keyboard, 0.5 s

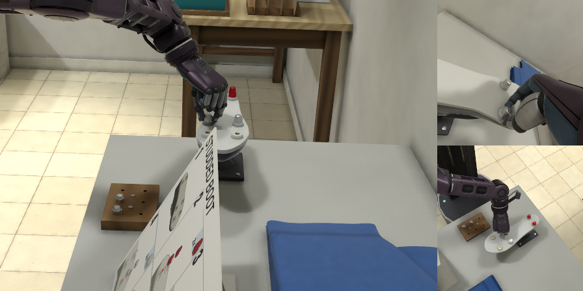R 4 534 1257, 0 100 1, 91 0 -42, 4, tips 8 28 104, 13 50 105, 5 38 53, -8 36 47, -18 35 43. Base. Camera 1499, 2 43 90, 100 -4 0

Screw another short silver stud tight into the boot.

> w1 e2 x4 thumb 2 1 0
